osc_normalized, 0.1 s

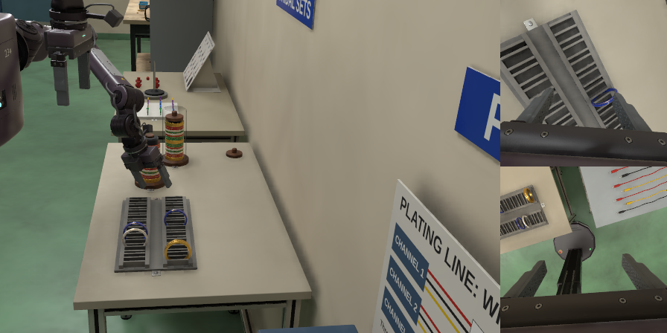R 349 -141 548, 0 0 -100, 0 -100 0, 110. L 394 355 129, 35 17 -92, 89 -37 27, 86. Base. Camera 736 -1194 858, -4 92 -39, 100 6 5

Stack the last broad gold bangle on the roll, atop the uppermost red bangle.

[0.000, 0.000, 0.000, 0.000, 0.000, 0.000, -1.00, 0.057, -0.117, -0.010, -0.084, 0.038, 0.061, -0.56, 0.000, 0.000, 0.000]
